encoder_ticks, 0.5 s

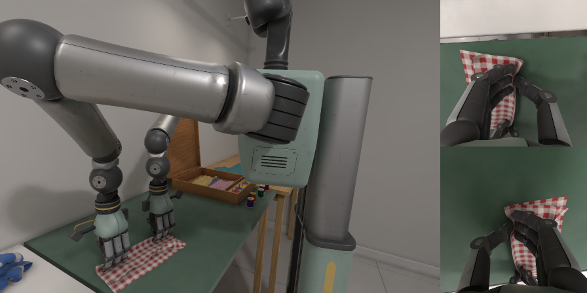R joints 95 6 -117 109 -62 -3 38, 387 8 19, -2 2 -100, -89 46 3, 0, tips 0 -9 144, 23 7 146, 0 9 147, -23 7 146. L joints 102 27 -128 110 -56 1 -36, 457 156 19, -3 1 -100, 91 -41 -3, 0, tips 0 8 144, 23 -6 146, 0 -9 146, -23 -6 146. Torso joints 729. Base. Camera 99 631 437, 15 -98 -16, -99 -16 5
3128,2121,714,3289,1343,2016,2477,0,0,-9,144,23,7,146,0,9,147,-23,7,146,3205,2360,588,3298,1405,2056,1642,0,0,8,144,23,-6,146,0,-9,146,-23,-6,146,729,0,0,2048

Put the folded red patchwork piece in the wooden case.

3146,2116,713,3305,1344,2021,2491,0,0,-6,143,23,8,146,0,3,143,-23,7,146,3216,2368,591,3316,1401,2053,1644,0,0,6,143,23,-6,146,0,-3,143,-23,-7,146,731,0,0,2048
